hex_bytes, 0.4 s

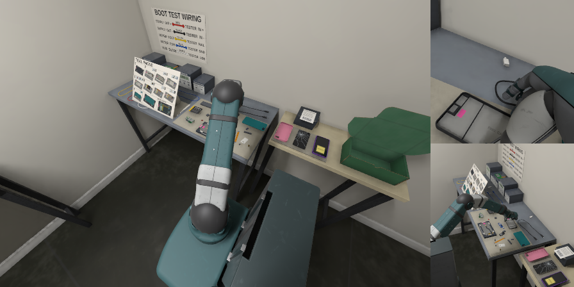R 90 643 844, -31 92 23, 62 0 79, 58, tips 15 -3 124, 15 97 126, 6 43 74. Base. Head -59 50. Camera 1540, 0 77 64, 100 0 0

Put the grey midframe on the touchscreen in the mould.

7FD7F1809800800800664800800800800800800800800800800800800800800
